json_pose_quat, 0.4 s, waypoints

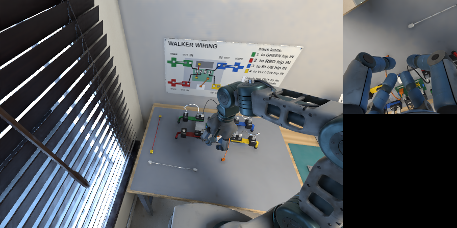R 414 60 218, 0 -2 -100, 93 38 -1, 18, tips 0 -24 157, 30 0 158, 0 14 158, -20 0 158. Base. Camera 17 178 806, 65 13 -75, 19 -98 0
{"arm": {"position": [0.414, 0.060, 0.218], "rotation": [0.003, 0.558, 0.830, -0.008], "gripper": 0.018, "thumb": [0.000, -0.024, 0.157], "index": [0.030, 0.000, 0.158], "middle": [0.000, 0.014, 0.158], "ring": [-0.020, 0.000, 0.158]}, "base": [0.000, 0.000, 0.000]}

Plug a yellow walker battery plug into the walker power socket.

{"arm": {"rotation": [0.002, 0.558, 0.830, -0.008], "gripper": 0.037, "thumb": [0.000, -0.040, 0.159], "index": [0.023, 0.000, 0.159], "middle": [0.000, 0.018, 0.158]}}
